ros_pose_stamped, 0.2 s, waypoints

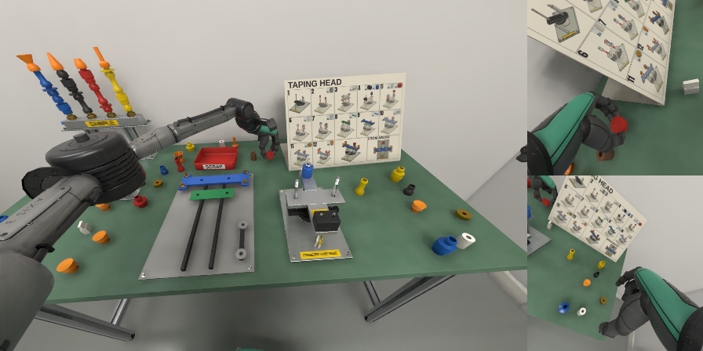R 459 -379 216, -1 0 -100, 98 18 -1, 53, tips 15 0 124, 15 93 125, 6 44 74, -10 40 66, -22 39 60. L 714 126 31, -1 0 -100, -87 49 1, 27, tips 15 -27 124, 24 -69 126, 6 -68 125, -10 -40 58, -21 -39 53. Base. Head 12 31. Camera 166 18 404, 74 18 -65, 20 -98 -4
right_pose: {position: {x: 0.4594, y: -0.3787, z: 0.2159}, orientation: {x: -0.642, y: -0.767, z: 0.003, w: 0.001}}
right_gripper: {position: 0.0533}
right_thumb: {thumb_x: 0.0150, thumb_y: 0.0003, thumb_z: 0.1242}
right_index: {index_x: 0.0147, index_y: 0.0933, index_z: 0.1254}
right_middle: {middle_x: 0.0060, middle_y: 0.0439, middle_z: 0.0738}
right_ring: {ring_x: -0.0101, ring_y: 0.0400, ring_z: 0.0661}
right_little: {little_x: -0.0215, little_y: 0.0387, little_z: 0.0595}
left_pose: {position: {x: 0.7144, y: 0.1263, z: 0.0312}, orientation: {x: 0.504, y: -0.864, z: -0.004, w: 0.004}}
left_gripper: {position: 0.0269}
left_thumb: {thumb_x: 0.0148, thumb_y: -0.0269, thumb_z: 0.1244}
left_index: {index_x: 0.0235, index_y: -0.0693, index_z: 0.1256}
left_middle: {middle_x: 0.0063, middle_y: -0.0682, middle_z: 0.1249}
left_ring: {ring_x: -0.0096, ring_y: -0.0401, ring_z: 0.0585}
left_little: {little_x: -0.0211, little_y: -0.0393, little_z: 0.0532}
base: {forward: 0.0000, left: 0.0000, turn_left: 0.000}
head: {pan: 0.208, tilt: 0.540}

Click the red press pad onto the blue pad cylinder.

right_pose: {position: {x: 0.4585, y: -0.3784, z: 0.2167}, orientation: {x: -0.642, y: -0.767, z: 0.003, w: 0.001}}
right_gripper: {position: 0.0540}
right_index: {index_x: 0.0145, index_y: 0.0931, index_z: 0.1254}
right_middle: {middle_x: 0.0060, middle_y: 0.0439, middle_z: 0.0739}
right_ring: {ring_x: -0.0102, ring_y: 0.0400, ring_z: 0.0659}
right_little: {little_x: -0.0214, little_y: 0.0392, little_z: 0.0594}
left_pose: {position: {x: 0.6348, y: 0.1461, z: 0.0814}, orientation: {x: 0.537, y: -0.844, z: -0.007, w: 0.005}}
left_gripper: {position: 0.0127}
left_thumb: {thumb_x: 0.0157, thumb_y: -0.0366, thumb_z: 0.1222}
left_index: {index_x: 0.0228, index_y: -0.0637, index_z: 0.1244}
left_middle: {middle_x: 0.0063, middle_y: -0.0641, middle_z: 0.1237}
left_ring: {ring_x: -0.0096, ring_y: -0.0410, ring_z: 0.0568}
left_little: {little_x: -0.0211, little_y: -0.0402, little_z: 0.0519}
base: {forward: -0.0002, left: -0.0003, turn_left: -0.001}
